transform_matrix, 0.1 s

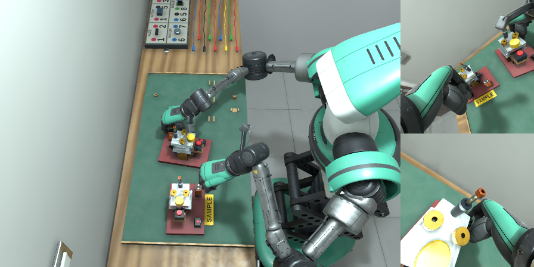R 612 -90 62, 1 1 -100, 99 -15 1, 10, tips 18 30 124, 15 65 125, 7 45 63, -10 43 56, -22 42 51. L 466 170 183, 0 0 -100, -100 0 0, 0, tips 21 -44 80, 18 -47 124, 6 -44 75, -10 -40 66, -22 -38 60. Base. Camera 485 662 1157, 2 -57 -82, -100 -3 0
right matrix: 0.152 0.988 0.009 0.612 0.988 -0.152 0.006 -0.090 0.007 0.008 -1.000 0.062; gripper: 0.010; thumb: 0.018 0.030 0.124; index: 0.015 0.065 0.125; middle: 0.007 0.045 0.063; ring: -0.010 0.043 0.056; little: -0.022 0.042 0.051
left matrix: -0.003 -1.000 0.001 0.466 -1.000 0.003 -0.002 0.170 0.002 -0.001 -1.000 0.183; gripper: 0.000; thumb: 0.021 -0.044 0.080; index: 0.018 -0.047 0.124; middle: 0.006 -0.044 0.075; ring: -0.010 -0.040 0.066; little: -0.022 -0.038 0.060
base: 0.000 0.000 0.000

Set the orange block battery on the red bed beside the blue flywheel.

right matrix: 0.153 0.988 0.008 0.612 0.988 -0.153 0.006 -0.091 0.007 0.007 -1.000 0.057; gripper: 0.000; thumb: 0.020 0.056 0.114; index: 0.020 0.037 0.114; ring: -0.010 0.043 0.055; little: -0.021 0.041 0.052
left matrix: -0.003 -1.000 0.001 0.466 -1.000 0.003 -0.002 0.170 0.002 -0.001 -1.000 0.182; index: 0.017 -0.048 0.125; middle: 0.007 -0.043 0.074; little: -0.022 -0.039 0.060
